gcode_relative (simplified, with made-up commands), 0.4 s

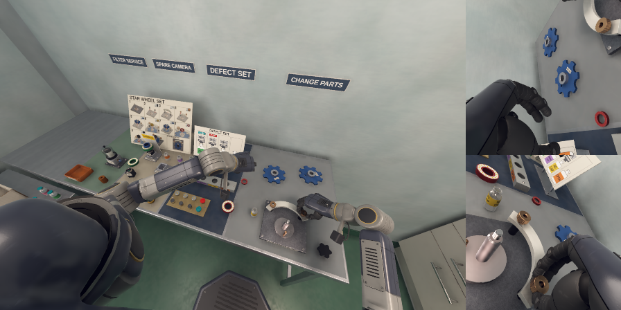R 447 -171 949, 6 10 -99, 56 82 12, 16, tips 12 30 124, 24 60 125, 6 62 126, -10 43 56, -22 42 51. L 511 117 1054, 51 25 -82, -44 90 0, 35, tips 15 -22 125, 24 -72 125, 7 -72 125, -10 -40 66, -21 -39 60. Base. Camera 108 25 1576, 65 21 -73, 31 -95 0

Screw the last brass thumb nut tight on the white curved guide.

T1 G91 G1 X0.0 Y0.3 Z-0.8 A0.0 B0.0 C0.0 S3.4
T1 M100 (thumb) -9.5 -25.7 8.3
T1 M100 (index) 2.6 12.8 4.5
T1 M100 (middle) 0.5 14.5 5.6
